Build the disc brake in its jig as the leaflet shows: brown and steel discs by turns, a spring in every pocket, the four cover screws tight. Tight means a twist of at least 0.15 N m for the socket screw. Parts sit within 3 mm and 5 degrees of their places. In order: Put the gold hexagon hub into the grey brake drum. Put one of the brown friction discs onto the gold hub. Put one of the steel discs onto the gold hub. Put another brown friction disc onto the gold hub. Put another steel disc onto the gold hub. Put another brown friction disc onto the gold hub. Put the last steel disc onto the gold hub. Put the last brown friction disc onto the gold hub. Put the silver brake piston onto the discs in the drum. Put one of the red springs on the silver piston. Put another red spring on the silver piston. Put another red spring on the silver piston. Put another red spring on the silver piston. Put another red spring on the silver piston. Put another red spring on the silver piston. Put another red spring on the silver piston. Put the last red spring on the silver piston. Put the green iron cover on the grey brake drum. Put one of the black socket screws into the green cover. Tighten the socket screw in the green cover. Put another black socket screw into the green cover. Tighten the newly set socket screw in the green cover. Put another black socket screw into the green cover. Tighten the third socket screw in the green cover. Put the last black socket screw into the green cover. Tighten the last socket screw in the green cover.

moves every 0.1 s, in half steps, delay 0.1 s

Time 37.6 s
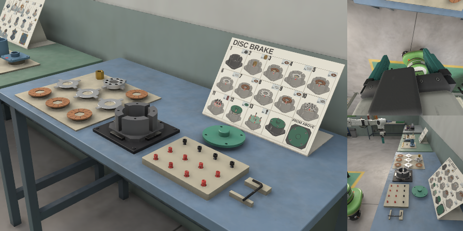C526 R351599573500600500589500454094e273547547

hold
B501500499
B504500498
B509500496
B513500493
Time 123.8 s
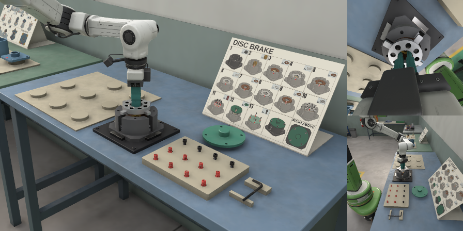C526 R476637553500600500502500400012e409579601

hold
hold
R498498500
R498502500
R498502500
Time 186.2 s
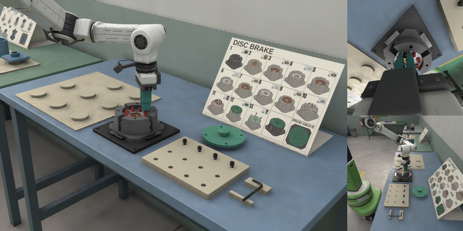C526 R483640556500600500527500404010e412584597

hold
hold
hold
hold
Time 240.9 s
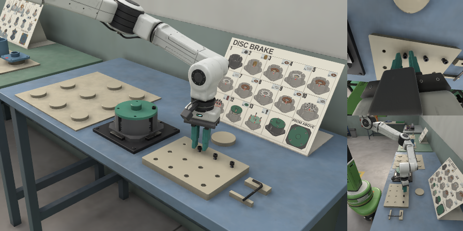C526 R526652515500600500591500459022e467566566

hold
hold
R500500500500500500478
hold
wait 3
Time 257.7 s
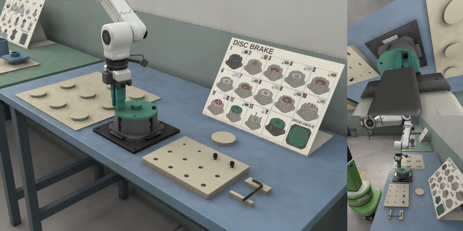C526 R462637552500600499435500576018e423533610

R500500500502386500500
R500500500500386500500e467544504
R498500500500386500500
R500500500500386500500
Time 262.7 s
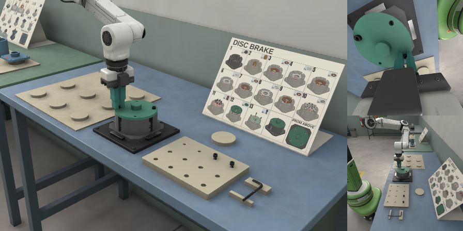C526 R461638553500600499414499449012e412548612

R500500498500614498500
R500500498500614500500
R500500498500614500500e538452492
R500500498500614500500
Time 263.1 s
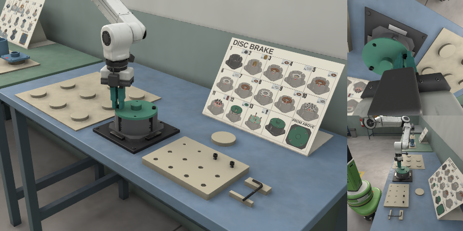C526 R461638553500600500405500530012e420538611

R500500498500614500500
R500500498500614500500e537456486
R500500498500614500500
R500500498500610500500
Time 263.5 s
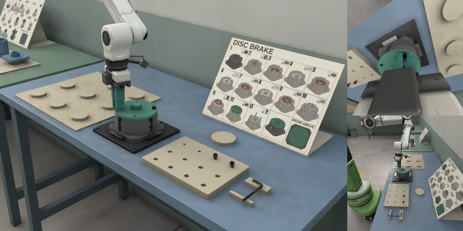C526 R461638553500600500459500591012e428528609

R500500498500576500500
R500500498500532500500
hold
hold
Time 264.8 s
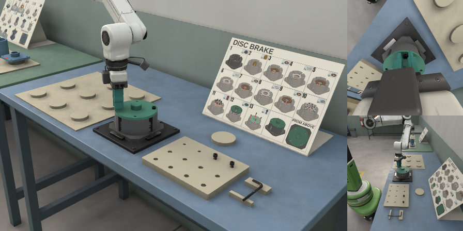C526 R461637552500600500463500593018e426530609

R500500500500386500500
R500498500500386500500e466544506
R500500500500386500500
R500500500500386500500
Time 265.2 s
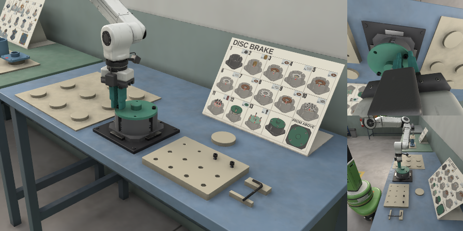C526 R461638553500600500406500535018e418540612

R498500500500386500500e467546500
R500500500502386500500
R500500500500386500500
R500500500500386500500
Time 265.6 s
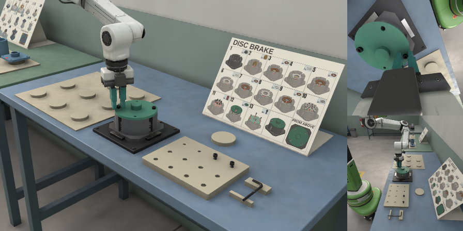C526 R461638553500600500411500454018e411551612

R500500500500386500500
R500500498500386500500e470554487
R498500500500386500500
R498498500500388500500
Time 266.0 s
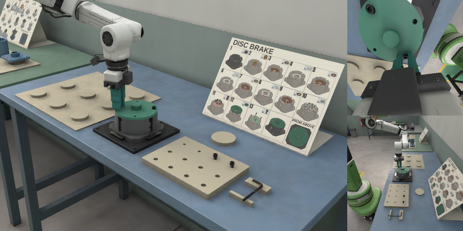C526 R461638553500600500475500403018e403563609

R500498498500390500500e477548480
R500500500500390500500e481540480
R500500500500390502500
R500500500500388500500
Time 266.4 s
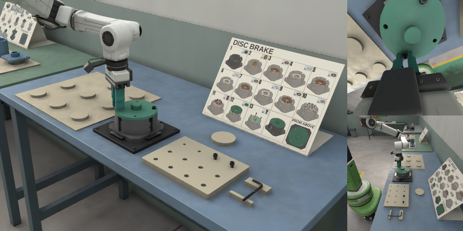C526 R461638553500600500554500416018e397574605

R500500498500386500500
R500500498500386500500e477562457
R500500500502386500500
R500500500502386500500e485550457
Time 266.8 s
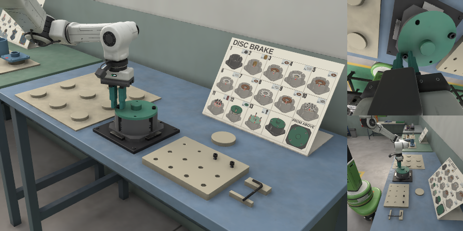C526 R461638552500600499599500483018e392587597

R500500498500386500500
R498500500500400500500e488548453
R498500500500442500500
R500498500
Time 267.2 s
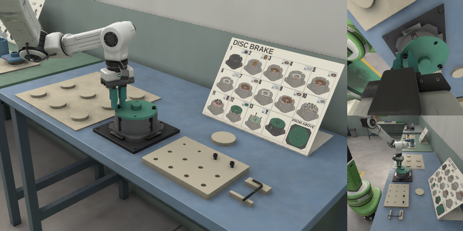C526 R461638552500600500581500559018e388599586

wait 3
R500500500500500500500
hold
R500502500
hold
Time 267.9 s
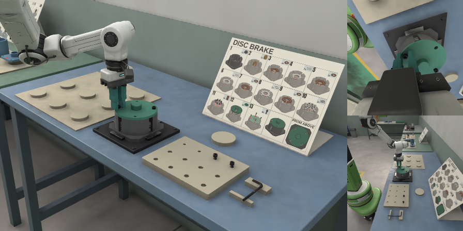C526 R461638553500600500575500566018e388600586

hold
hold
R500498498500500500482
hold
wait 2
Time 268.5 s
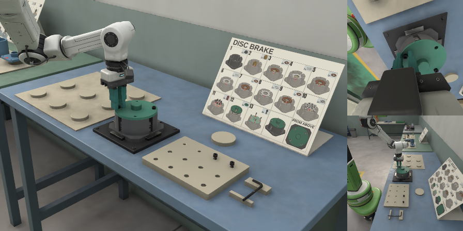C526 R461638552500600500575500566018e388600585

hold
hold
R498500500500514500500
R498500500500556500500
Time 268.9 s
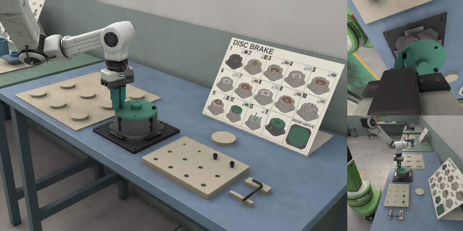C526 R462638552500600500575500566012e388600585

R498500500500594500500e515444553
R498500500500612500500
R500500500502616500500
R500500500502616500500e530430550
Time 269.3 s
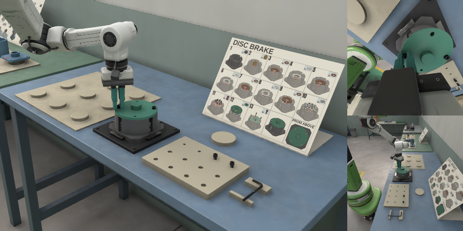C526 R461638552500600499599500514012e390591594

R500500500500614500500
R500500500500614500500
R500500500500614500500e535434534
R500500500500614500500
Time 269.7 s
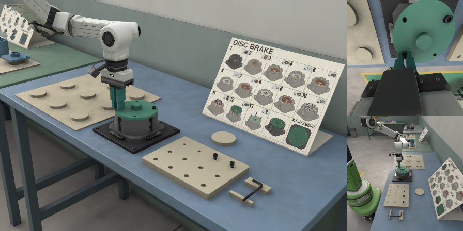C526 R461638552500600500576500435012e396577604

R502500500502614500500
R502500500502614500500e537438521
R502500500500612500500
R502500500500612500500
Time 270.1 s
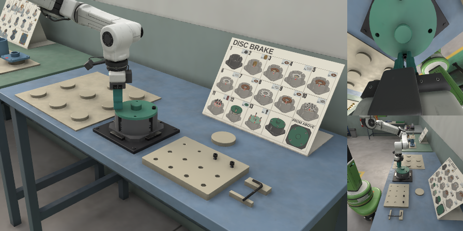C526 R461638553500600500503500400012e403563609

R502500498500614498500e537442510
R502500498500614498500
R502500498500614500500
R502500498500614500500
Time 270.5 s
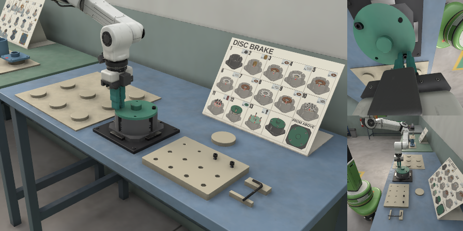C526 R461638553500600500428500431012e411551612

R502500498498614500500e537448498
R502500498498614500500
R501500496500614500500
R501500496500614500500
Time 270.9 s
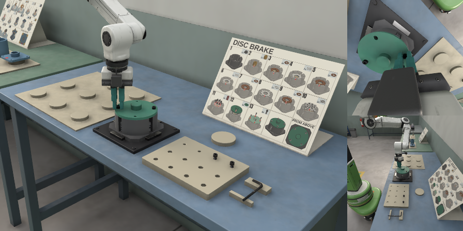C526 R461638553500600500400500507012e418540611

R501500496498614500500e538454490
R501500496498614500500
R500500498500614500500
R498500498500614500500e535462484
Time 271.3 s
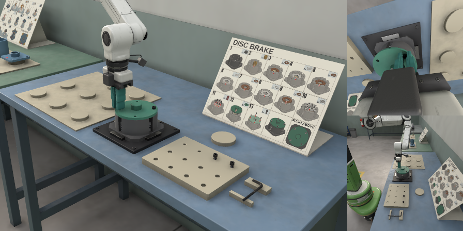C526 R461638553500600500438500579012e426531609

R498500498500600500500
R498500498500560500500
hold
hold
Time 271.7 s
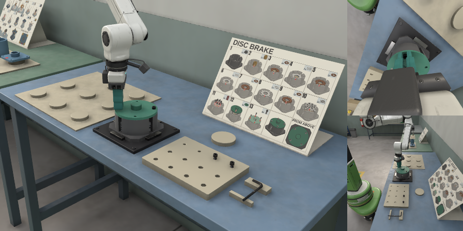C526 R462638553500600500501500600012e432524606

R498500498500498500514
R498500498500498500507
hold
hold
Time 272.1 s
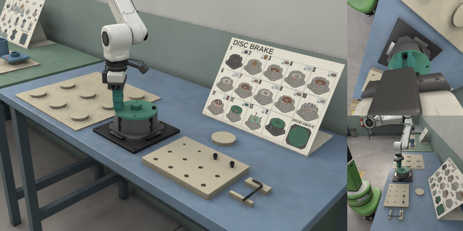C526 R461638552500600500502500600019e432524606

hold
hold
hold
hold
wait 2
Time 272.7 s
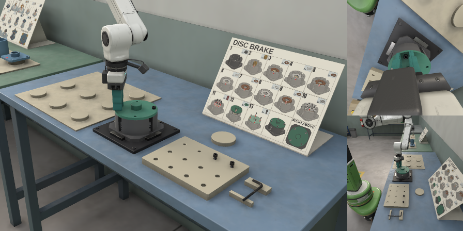C526 R461638552500600500502500600019e432524606

hold
R500498500500468500500
R500498500500422500500e478526510
R500500500498394500500
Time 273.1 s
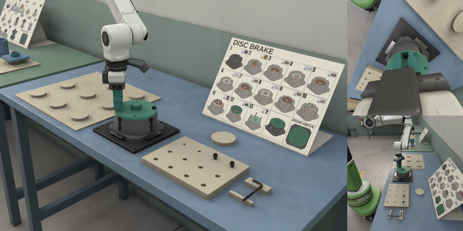C526 R461638552500600500485500599019e431525607

R500500500498386500500e465538516
R500500500500386500500
R500500500502386500500
R500500500500386500500
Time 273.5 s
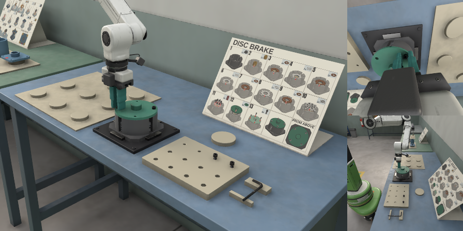C526 R461638552500600500417500556019e424533610

R500498500500386500500e466544506
R500500500500386500500
R500500498500386500500
R500500500500386500500e468550498
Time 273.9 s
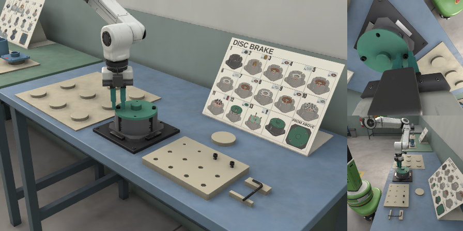C526 R461638553500600500403500475019e416543612

R500500500502386500500
R500500500500386500500
R500500500500386500500
R500500500500386500500e470552489
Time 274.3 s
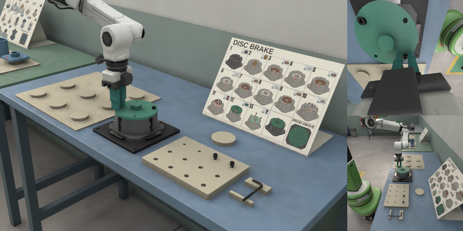C526 R461638553500600500454500411019e408554611

R500500498500386500500
R498498500500386500500
R498498500500388500500
R500500500500388500500e472558475
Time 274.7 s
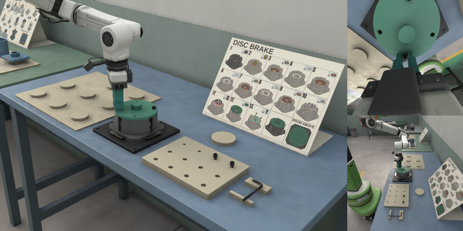C526 R461638553500600500535500406019e401567608

R500500498500386500500
R500500498500386500500
R500500498500386500500e474564461
R500500500500386500500
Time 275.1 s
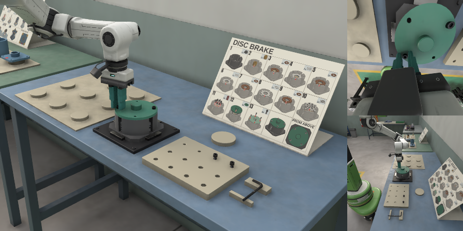C526 R461638552500600499593499463019e394580602

R500500500500386500500
R500500500500386502500e481562448
R500500500502388502500
R498500500502420500500
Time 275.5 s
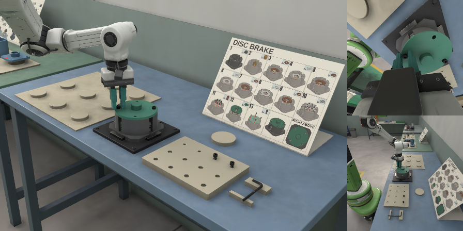C526 R461638553500600499590501544019e389594591

R500498498500464500500
R500498500
R500500500
R500500500502502500482
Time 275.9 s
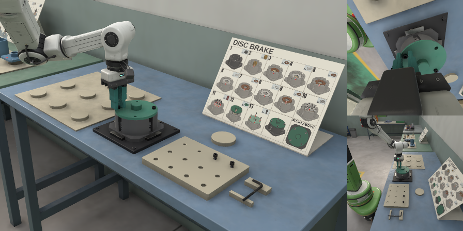C526 R461638552500600499575501566019e388600585

hold
hold
hold
hold
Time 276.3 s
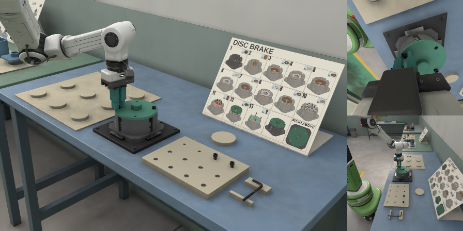C526 R461638553499600500576500566013e388599586

hold
hold
R500500500500532500500
R500500500500578500500e510454546
R500500500500606500500
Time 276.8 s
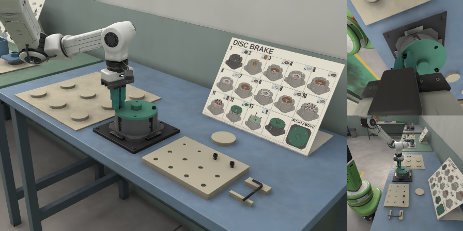C526 R461638553500600500581500559012e389598587

R500500500500614500500e520432558
R500500500500614500500
R500500500500614500500
R500500500500614500500e529432542
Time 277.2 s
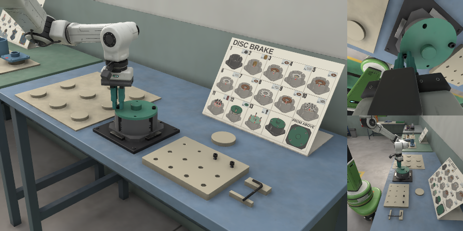C526 R461638553500600500598500483012e393585599

R500500500500614500500
R500500500500614500500
R500500500500614500500e534436526
R500500500500614500500
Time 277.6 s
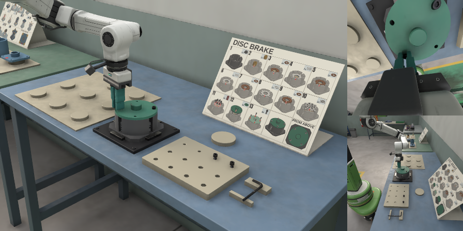C526 R461638553500600500553500415012e399571606

R500500500500614500500
R502500500500614500500e538440515
R502500500500614500500
R502500498500614500500
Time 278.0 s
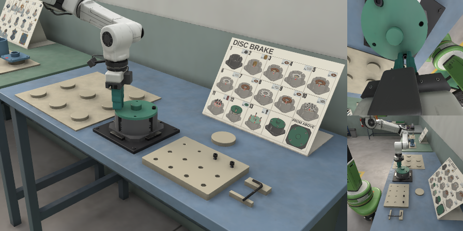C526 R461638553500600500472500404012e406558611

R502500498500614500500
R502500498500614498500e538448501
R500500498500614498500
R500500498500614500500
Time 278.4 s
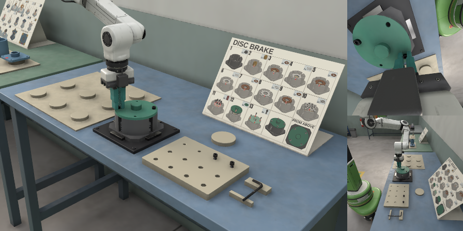C526 R461638553500600500410500456012e414546612

R500500500500614500500e538450494
R500500500500614500500
R502498500500616500500
R502498500500608500500
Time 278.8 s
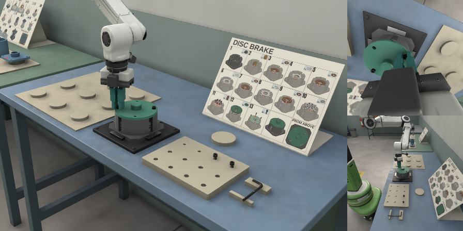C526 R461638552500600500407500537013e422536611

R502498500498594500500e528464489
R502498498498578500500
R500498498500564500500
R500498498500546498500
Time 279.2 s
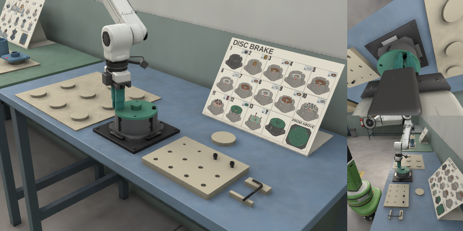C526 R461638553499600500452500588012e428529608

R500498498500530500500
R500498498498516500500
R500498498498508500500
hold
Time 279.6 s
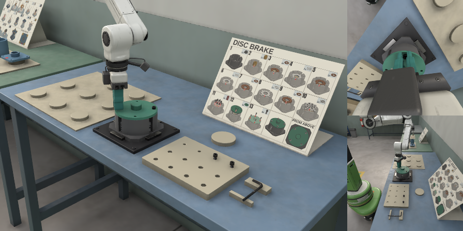C526 R461638553500600500475500597012e430526608

hold
R500498498500518500500
R500498498500536500500e502498498
R500498498500534500500e495502503
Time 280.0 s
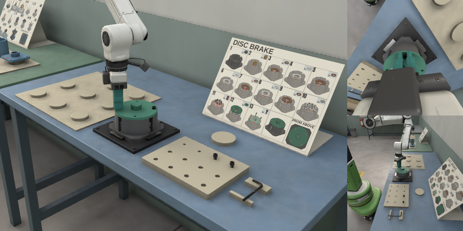C526 R461638553500600500481500598012e430526607

R500498498500522500500e489512506
hold
hold
hold
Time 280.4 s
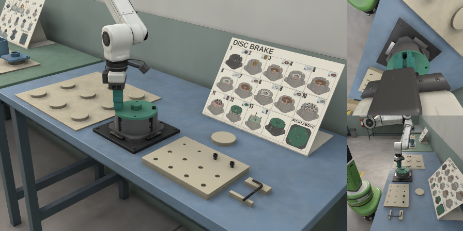C526 R461638553500600500498500600012e429528608

R500498498498500500514
R500498498498500500510
hold
hold
hold
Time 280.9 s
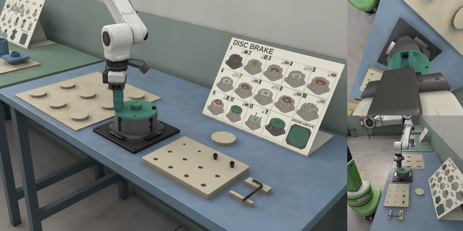C526 R462638552500600500499500600022e429528608

hold
R502490498500494500500
R509474493500484500500
R523466484500460500500
R544472471500428500500e524508490
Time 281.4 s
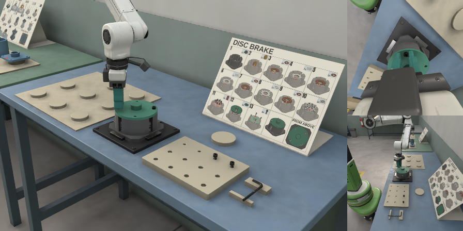C526 R462635552500600500493500600022e429526608

R557482463500408500500
R562488460502400500500
R562494460500398500500e545534477
R562496460500398500500
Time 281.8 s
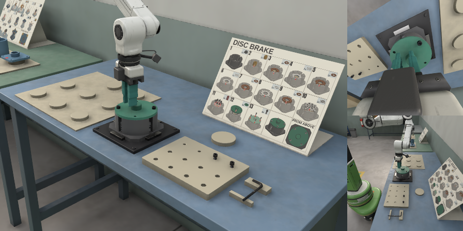C526 R473631545500600500437500578022e435531605

R562496460500400500500
R562498460500400500500e546534467
R562500460500398500500e547530466
R562500460502398498500e545528465
